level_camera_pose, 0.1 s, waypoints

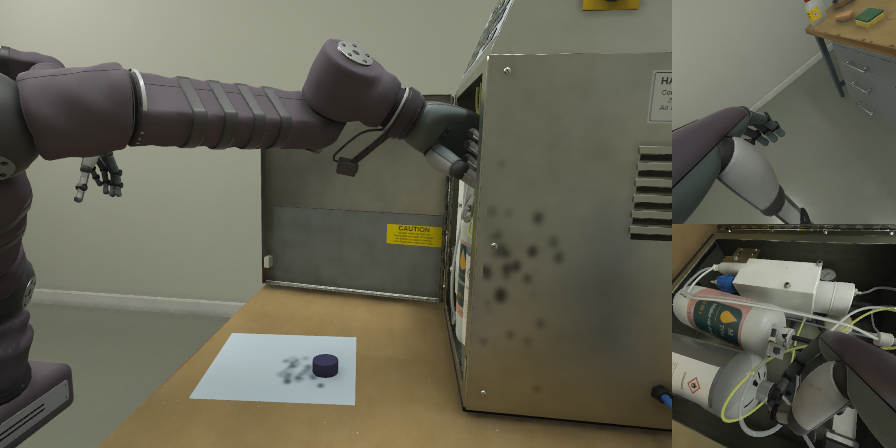R 209 66 581, 65 56 -51, 60 3 80, 3, tips 14 26 139, 15 52 140, 7 37 66, -9 36 58, -23 35 52. L -538 129 1090, 0 100 0, -16 0 -99, 114, tips 15 24 137, 21 -109 141, 4 -109 141, -13 -110 136, -28 -111 118. Camera 309, 0 17 99, 100 -2 0
R552516395565556449560503580003t500500500i500500500m500500500r500500500l500500500 L366532522500600500484500401114t500500500i500500500m500500500r500500500l500500500

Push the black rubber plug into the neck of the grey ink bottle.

R552518395565555448561504579000t502516496i502486495l500499500 L366532523
